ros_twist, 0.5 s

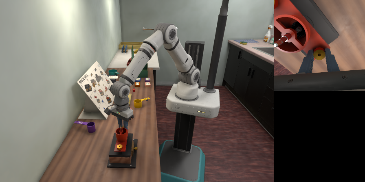R 562 -262 111, 0 0 -100, -29 -96 0, 25. Base. Camera 1231 90 704, -83 -33 -45, -36 93 -2

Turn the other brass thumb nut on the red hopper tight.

twist: {linear: {x: 0.000, y: -0.002, z: 0.002}, angular: {x: 0.00, y: 0.00, z: 0.44}}
gripper: {position: 0.040}
cmd_vel: {linear: {x: 0.000, y: 0.000}, angular: {z: 0.000}}
